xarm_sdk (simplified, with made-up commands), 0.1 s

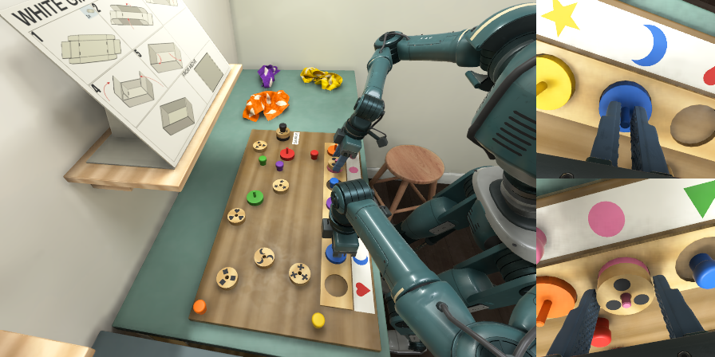R 397 -160 52, 29 1 -96, 1 100 1, 53. L 402 158 50, 1 -1 -100, -9 100 -1, 12. Base. Camera 482 496 658, 15 -67 -73, -99 -16 -6
right.set_servo_cartesian([396.9, -160.0, 52.4, 179.2, 16.6, 179.3])
right.set_gripper_position(407)
left.set_servo_cartesian([401.6, 158.2, 50.3, -179.6, 0.4, -174.7])
left.set_gripper_position(90)
base.move(0.0, 0.0, 0.0)

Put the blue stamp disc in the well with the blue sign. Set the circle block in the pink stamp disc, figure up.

right.set_servo_cartesian([397.9, -159.8, 54.4, 179.2, 16.5, 179.3])
right.set_gripper_position(502)
left.set_servo_cartesian([401.6, 158.2, 51.3, -179.4, 0.4, -174.8])
left.set_gripper_position(156)
base.move(-0.2, 0.0, 0.0)
